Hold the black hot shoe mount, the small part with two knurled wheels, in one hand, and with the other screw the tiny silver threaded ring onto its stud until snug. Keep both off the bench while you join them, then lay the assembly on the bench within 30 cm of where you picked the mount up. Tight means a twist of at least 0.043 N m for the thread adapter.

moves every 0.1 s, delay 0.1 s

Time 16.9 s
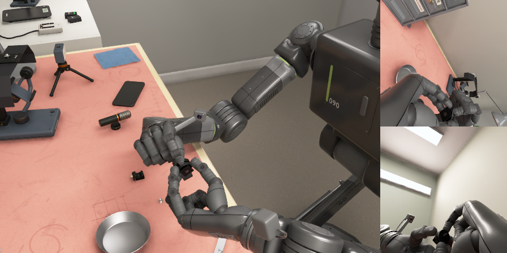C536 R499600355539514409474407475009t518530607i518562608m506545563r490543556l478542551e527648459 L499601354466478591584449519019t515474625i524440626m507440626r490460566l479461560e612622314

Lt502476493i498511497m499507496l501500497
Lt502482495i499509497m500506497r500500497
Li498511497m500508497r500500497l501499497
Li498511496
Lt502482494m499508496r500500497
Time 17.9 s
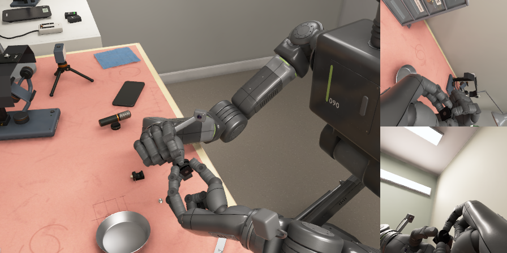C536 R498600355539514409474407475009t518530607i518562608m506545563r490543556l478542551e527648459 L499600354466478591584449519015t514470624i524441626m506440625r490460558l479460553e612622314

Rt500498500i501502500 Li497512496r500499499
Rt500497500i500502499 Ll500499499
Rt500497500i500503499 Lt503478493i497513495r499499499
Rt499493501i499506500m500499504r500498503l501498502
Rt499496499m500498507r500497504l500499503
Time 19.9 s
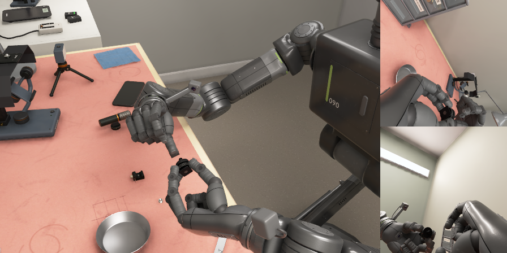C536 R491602371529539413474416453019t517523606i517571608m506544574r490540566l478539559e513639486 L499601354466478591584449519015t515469624i525440626m506439625r490457556l478458551e612622314

R494516517519507502500 Lt503477492i496515494m499511495
R494518515519507502500t501504500i501495500
R495520513520507502500t501502500
R496521511520507502500i500498500
R496521510519507503500i500499500
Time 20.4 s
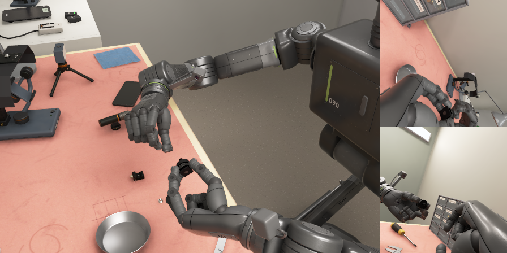C536 R487612378518565426470432433012t517528606i518566608m506544574r490540566l478539559e509628497 L499601354466478591584449519015t515469624i523440626m506440625r490457556l478458551e612623314

R496522509519507503500t499500499i500497499r500500499
R497522508519507502500t500501500i500499500r501500500
R497523508519507502500r501500500
R497523507519507503500i500501500r500500501
R498524505519507503500r499500500
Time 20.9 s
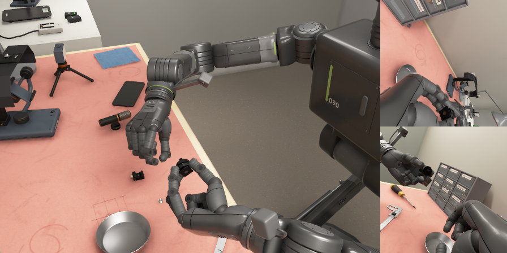C536 R484625383507588452463458418010t518529606i518564608m506544574r491540566l478539559e506617499 L499601354466478591584449519015t515469624i523440626m506440625r490457556l478458551e612623314

R499525504520507503500
R499525503520507502500e497485483
R499525502519507502500
R500526501517506502500
R501527501514505502500
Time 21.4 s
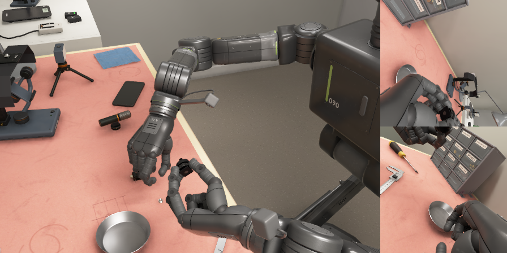C536 R483639386499599483453485413010t518530607i518565608m506544574r490540566l478539559e505611491 L499601354466478591584449519015t515469624i523440626m506440625r490457556l478458551e612623314

R500523501509503502500
R501518500
R501512501
hold
Lt502477492i498515494
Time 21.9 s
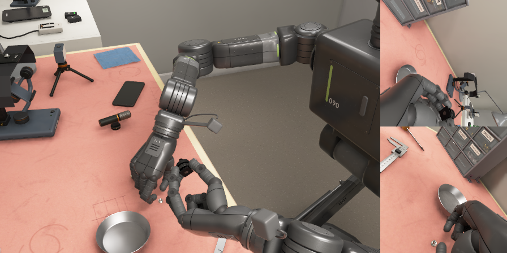C536 R483649386496600494450493413010t518529607i518565608m506544574r490540566l478539559e505613488 L499601354466478591584449519015t515469624i523440626m506440625r490457556l478458551e612623314

hold
hold
R500500501t500501500i500499500
R501502501t500504499i500497499m500500499r500500499l501500499
R501504501t500501500i500499500m500500501r501500500l501500500
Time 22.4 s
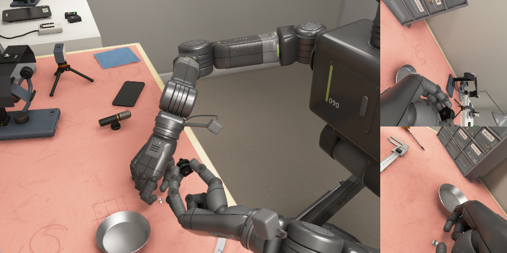C536 R483649386496600494451493413009t518530607i518564608m506544574r490540566l478539559e505613488 L499601354466478591584449519015t514470624i524441626m506440625r490457556l478458551e612623314

R501505501499501500500t500503499i500497499m500500499r500500499l500500499
R501505502t500500501i500499500m500500501r500500501l500500501
R501505502t500501499i500498499m500500499r499500500l500501500
R501504501t500499501i500500501m500500501r500500501l500500501
R501504501t500499500
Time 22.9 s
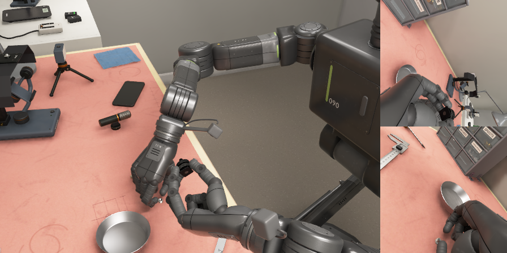C536 R483652386496600493450492414005t518532606i518562607m506543574r490540566l479539559e505615489 L499601354466478591584449519015t514470624i524441626m506440625r490457556l478458551e612623314

R501503501
R501503501
R500502501
R500502501
hold
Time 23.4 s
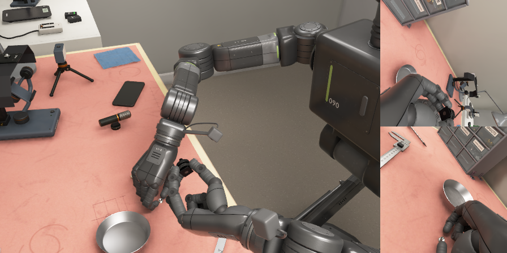C536 R483654386497600493450492414006t518532606i518562608m506543574r490540566l478539560e506616489 L499601354466478591584449519015t514470624i524441626m506440625r490457556l478458551e612623314

R501501501
R501502501
hold
R500499501t500500501
hold
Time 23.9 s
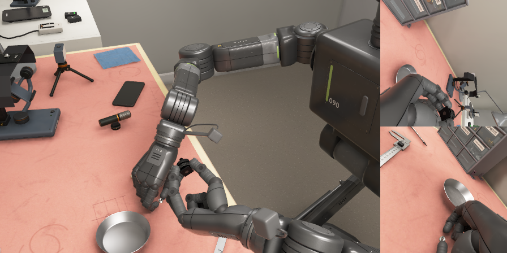C536 R483655386496600493450492414006t517532606i518562608m506543574r490540566l478539560e506616489 L500600354466478591584449519015t514470624i524441626m506440625r490457556l478458551e612623314

hold
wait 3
R501499502t500504500i500495500
Rt500505500
Ri501495500
Ri501495500
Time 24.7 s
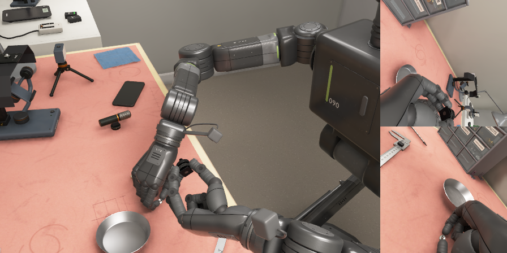C536 R483655386496600493450492414000t518536606i518558608m506543574r490540566l478539560e506616489 L499601354466478591584449519015t514470624i524441626m506440625r490457556l478458551e612623314

Ri501495500
Rt500497500i500499499
R500500501t500500498i500498497m500500498r500500498l501501498
Rt501502498m500500497r500500497
Rt501504498i501496498m500500497l501500497
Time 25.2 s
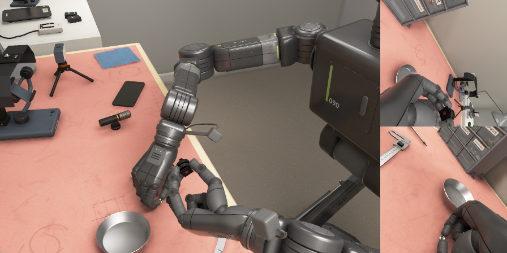C536 R483655386496600493450492414000t517535605i519555607m506544573r490540565l479540558e506616489 L499601354466478591584449519015t514470624i524441626m506440625r490457556l478458551e612623314

R501500501m500500497r500500497l500500497
Ri500497500m500500497r500500497
Rt500503499m500500497r500500497l500500498
Ri500497499m500500497r500500497l501501498
Rm500500497l501501498
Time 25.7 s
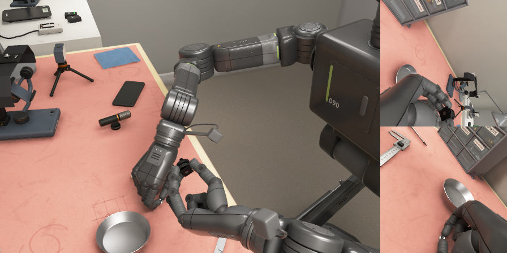C536 R483655386496600493450492414000t517535606i519554607m507544567r490540560l479540554e506616489 L499601354466478591584449519015t514470624i524441626m506440625r490457556l478458551e612623314

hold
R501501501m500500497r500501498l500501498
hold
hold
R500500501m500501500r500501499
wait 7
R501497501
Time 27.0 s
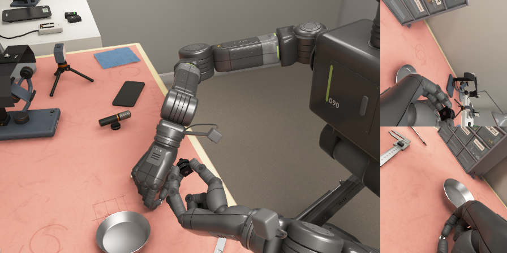C536 R483655386496600493450492414000t517535606i519554607m507545565r490542557l479541552e506616489 L499601354466478591584449519015t514470624i524441626m506440625r490457556l478458551e612623314

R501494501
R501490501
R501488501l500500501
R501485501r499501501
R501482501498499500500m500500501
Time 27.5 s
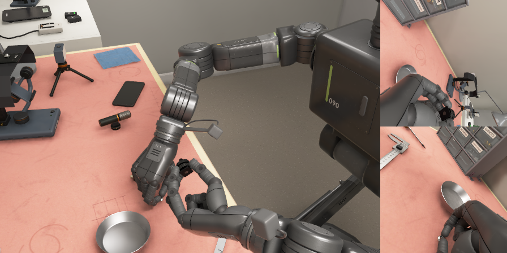C536 R483651386496600493450492414000t518536605i519553607m507545565r490542558l478541553e505614489 L499601354466478591584449519015t514470624i524441626m506440625r490457556l478458551e612623314

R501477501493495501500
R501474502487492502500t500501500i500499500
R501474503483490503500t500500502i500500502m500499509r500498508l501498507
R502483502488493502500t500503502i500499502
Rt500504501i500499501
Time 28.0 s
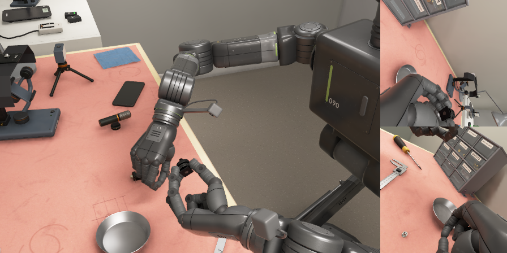C536 R484640386495597475460475412000t518538606i519552608m507543572r490540564l479539558e506616496 L499600354466478591584449519015t514470624i524441626m506440625r490457556l478458551e612623314

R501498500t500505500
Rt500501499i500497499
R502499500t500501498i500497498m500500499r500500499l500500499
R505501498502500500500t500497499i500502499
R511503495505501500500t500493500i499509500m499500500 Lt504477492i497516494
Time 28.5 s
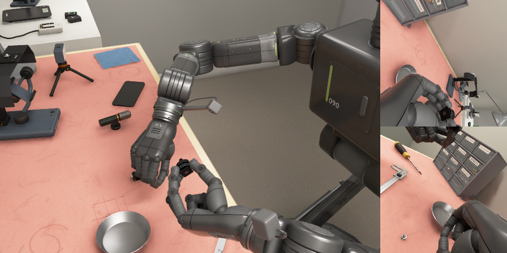C536 R484640385496597475461475411000t517539606i519552608m507543573r490540566l479539559e506616495 L499601354466478591584449519015t514470624i524441626m506440625r490457556l478458551e612623314

R517507489508501499500t500490502i498513500r500500501l500500501
R522510486510501499500r500500501l500500501
R523515485511502499500t500495500
R520517487510502499500
R513515493506501499500
